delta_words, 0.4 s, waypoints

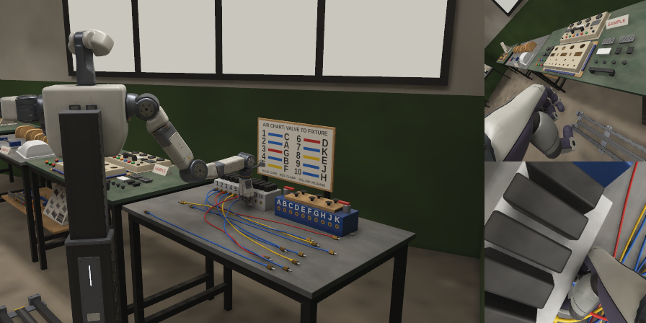R 1 698 2159, -38 76 54, 43 66 -62, 13, tips 16 28 105, 17 66 108, 7 45 65, -10 42 57, -22 41 52. L -924 412 2176, 0 100 0, 15 0 -99, 15, tips 17 -25 106, 17 -68 107, 6 -44 74, -10 -40 66, -21 -39 60. Base. Camera 728, 0 22 97, 100 0 0

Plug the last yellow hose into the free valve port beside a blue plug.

R right 1 up 2 near 1 tipaway 0 open 4t501497501i499503500m499499508r500499505l501499504 L right 0 open 1t499501500i500500500m500500500r500500500l500500500 B500500500
